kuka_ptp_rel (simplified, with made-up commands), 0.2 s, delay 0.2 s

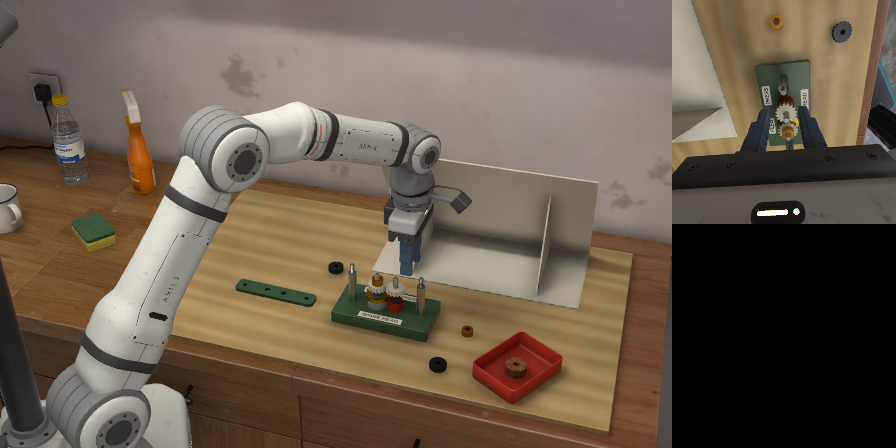R joints -28 32 84 0 64 -119, 581 283 147, 0 0 -100, -53 -85 0, 34. Torso joints 517. Base. Camera 230 -961 1077, 15 82 -55, 98 -19 -2

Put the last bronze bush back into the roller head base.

PTP_REL {A1 2.79, A2 4.03, A3 -5.11, A4 0.00, A5 1.10, A6 -2.79}
